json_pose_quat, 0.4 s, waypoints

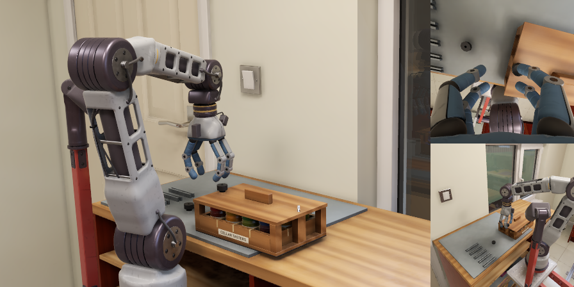R 557 99 136, 1 -1 -100, 35 -93 1, 53, tips 18 -35 146, 18 34 146, -18 32 146, -18 -32 146. Base. Camera -418 -1314 601, 56 80 -22, 81 -59 -5
{"arm": {"position": [0.557, 0.099, 0.136], "rotation": [0.005, 0.984, 0.180, 0.003], "gripper": 0.053, "thumb": [0.018, -0.035, 0.146], "index": [0.018, 0.034, 0.146], "middle": [-0.018, 0.032, 0.146], "ring": [-0.018, -0.032, 0.146]}, "base": [0.000, 0.000, 0.000]}

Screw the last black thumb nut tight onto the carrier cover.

{"arm": {"position": [0.559, 0.164, 0.105], "rotation": [0.000, 0.869, 0.494, 0.004], "gripper": 0.054, "thumb": [0.018, -0.036, 0.146], "middle": [-0.018, 0.034, 0.146], "ring": [-0.018, -0.035, 0.147]}}
